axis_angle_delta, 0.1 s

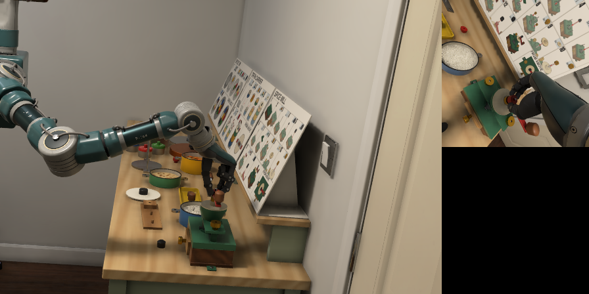R 644 -436 183, 4 -14 -99, 93 36 -1, 14, tips 16 31 124, 24 61 125, 6 60 125, -10 43 56, -22 42 51. Camera 265 -1827 676, 25 93 -25, 97 -23 13

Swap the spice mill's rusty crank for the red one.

position: 0.0 0.0 -0.6; rotation: -0.74 -0.66 -0.12 0.1; gripper: 0.0; thumb: 0.1 1.3 -0.4; index: -0.1 -0.5 -0.2; middle: 0.0 -0.8 -0.3; ring: 0.0 -0.1 0.0; little: 0.1 0.0 0.0
